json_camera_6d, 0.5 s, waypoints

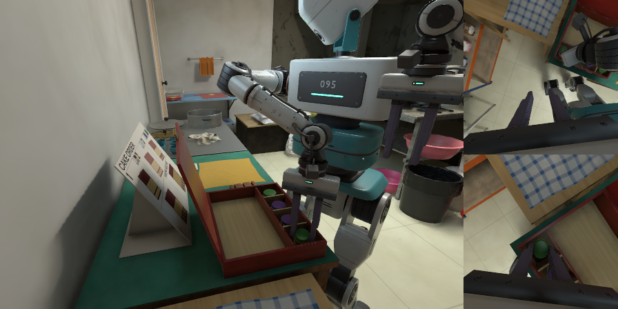R 187 209 612, -6 97 23, -88 -16 45, 37. L 368 1 505, 2 92 38, -69 -26 68, 40. Base. Camera 1260, -2 -93 -38
{"right": {"position": [0.187, 0.209, 0.612], "rotation": [-0.476, 0.179, -0.861, -0.877, -0.161, 0.452], "gripper": 0.037}, "left": {"position": [0.368, 0.001, 0.505], "rotation": [-0.727, 0.277, -0.628, -0.686, -0.261, 0.679], "gripper": 0.040}, "base": [0.000, 0.000, 0.000]}

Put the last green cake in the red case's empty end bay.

{"right": {"position": [0.187, 0.218, 0.616], "rotation": [-0.475, 0.180, -0.861, -0.878, -0.155, 0.452], "gripper": 0.051}, "left": {"position": [0.368, 0.001, 0.505], "rotation": [-0.728, 0.275, -0.628, -0.685, -0.260, 0.681], "gripper": 0.040}, "base": [0.000, 0.000, 0.000]}
